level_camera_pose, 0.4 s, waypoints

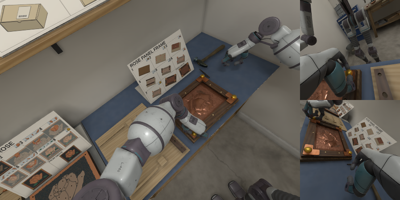R 396 702 643, 0 100 0, -100 0 1, 11, tips 24 36 133, 26 81 135, 8 54 93. L 114 760 240, 6 100 -1, -91 6 41, 9, tips 25 -38 132, 26 -79 135, 9 -55 79. Base. Camera 1607, -14 84 53, 99 16 0
R599676411500600500400500501011t500500500i500500500m500500500 L528690310506600499409506541009t500500500i500500500m500500500 B500500500

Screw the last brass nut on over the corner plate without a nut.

R599676411499600500400499501011 L529690309502600495463505593000t500496498i501504498
